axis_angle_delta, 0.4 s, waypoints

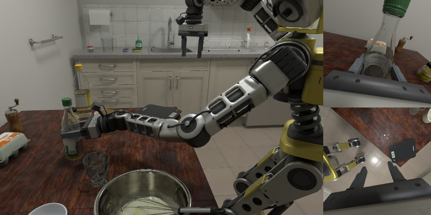R 409 54 1120, 1 0 -100, 100 4 1, 60. L 678 495 872, 79 59 -18, 60 -80 0, 64. Camera -11 911 1261, 51 -77 -38, -83 -56 1

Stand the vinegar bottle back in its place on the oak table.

right position: 0.0 0.0 0.0
left position: 0.0 0.0 -0.1; rotation: -0.06 -0.99 -0.14 0.2; gripper: 9.0
